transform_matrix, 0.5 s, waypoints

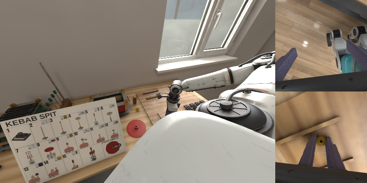R 204 -508 22, 0 0 -100, 45 -89 0, 23. L 248 279 365, 0 0 -100, 0 -100 0, 128. Base. Head -52 38. Camera 123 -68 559, 49 -62 -61, -79 -61 0
right matrix: 0.893 0.451 -0.003 0.204 0.451 -0.893 0.003 -0.508 -0.001 -0.005 -1.000 0.022; gripper: 0.023
left matrix: 1.000 0.000 0.001 0.248 0.000 -1.000 0.000 0.279 0.001 0.000 -1.000 0.365; gripper: 0.128
base: 0.000 0.000 0.000
head: -0.909 0.658

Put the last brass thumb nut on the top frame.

right matrix: 0.893 0.450 -0.003 0.204 0.450 -0.893 0.003 -0.508 -0.001 -0.004 -1.000 0.051; gripper: 0.000
